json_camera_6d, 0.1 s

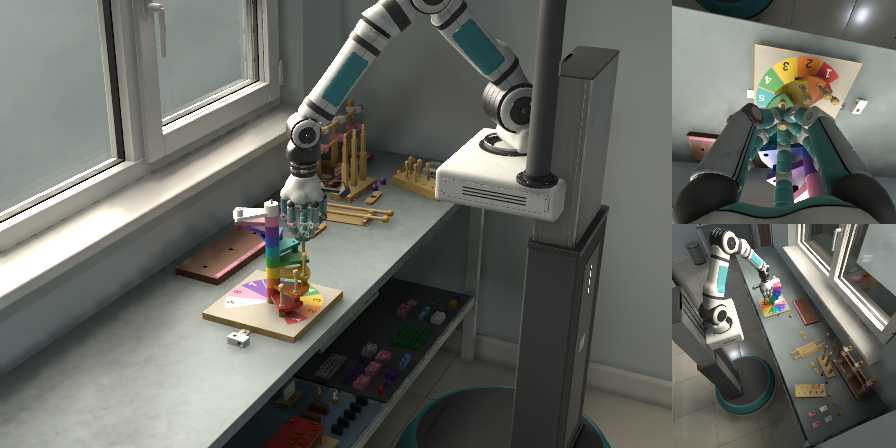R -76 22 2258, -2 92 40, -95 11 -29, 8, tips 0 -13 147, 11 -3 147, 6 9 147, -7 10 146, -13 -4 147. Base. Camera 1865, 0 -91 -41
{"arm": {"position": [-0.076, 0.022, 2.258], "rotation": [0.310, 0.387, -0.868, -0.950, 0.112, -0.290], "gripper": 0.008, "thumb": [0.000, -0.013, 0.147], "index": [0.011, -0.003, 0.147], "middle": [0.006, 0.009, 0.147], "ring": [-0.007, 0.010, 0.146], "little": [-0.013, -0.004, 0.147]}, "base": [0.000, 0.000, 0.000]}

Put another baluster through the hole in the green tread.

{"arm": {"position": [-0.076, 0.026, 2.260], "rotation": [0.311, 0.387, -0.868, -0.950, 0.112, -0.290], "gripper": 0.000, "thumb": [0.000, -0.003, 0.141], "index": [-0.003, 0.002, 0.138], "middle": [-0.002, -0.003, 0.139], "ring": [0.000, 0.000, 0.139], "little": [0.002, -0.001, 0.139]}, "base": [0.000, 0.000, 0.000]}
